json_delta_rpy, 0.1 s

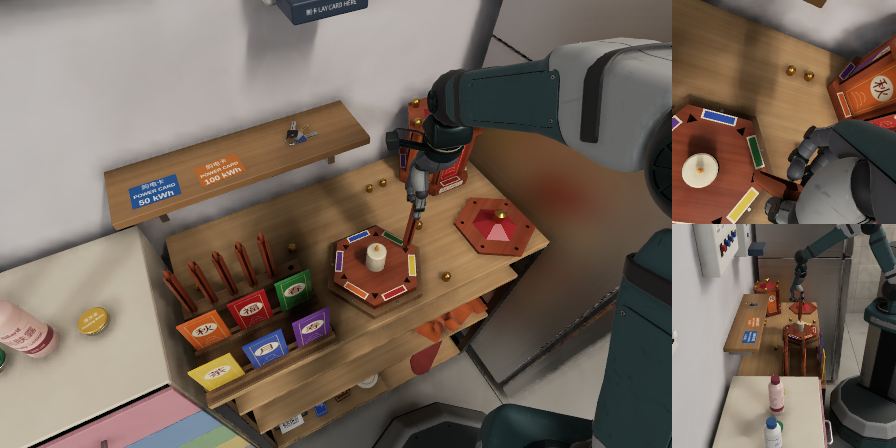R 265 -403 175, -7 55 -83, 13 -82 -56, 6, tips 17 48 121, 23 70 97, 4 69 103. Base. Camera 317 54 730, 13 -58 -80, -98 -20 -1

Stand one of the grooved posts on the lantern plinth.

{"arm": {"position": {"x": 0.2, "y": 0.3, "z": -2.7}, "rotation": {"roll": 0.5, "pitch": 0.2, "yaw": 0.2}, "grip": 0.00}}
